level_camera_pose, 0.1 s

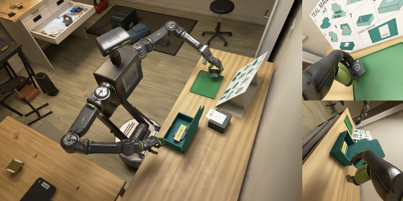R -78 1148 517, 50 85 -16, 59 -20 78, 41, tips 15 19 125, 24 75 126, 6 76 125, -10 40 67, -21 40 60. L 368 1198 1148, 0 100 -1, -97 0 24, 49, tips 15 -14 124, 21 -79 125, 4 -78 125, -13 -78 122, -27 -75 109. Base. Camera 2138, -8 79 60, 99 11 0
R481787379550585484559480578041t500500500i500500500m500500500r500500500l500500500 L592799537500600499403500524049t500500500i500500500m500500500r500500500l500500500 B500500500

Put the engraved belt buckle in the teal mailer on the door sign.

Rm500500501 L591799535500600499403500525034t500482497i500510498m500505499r500502499
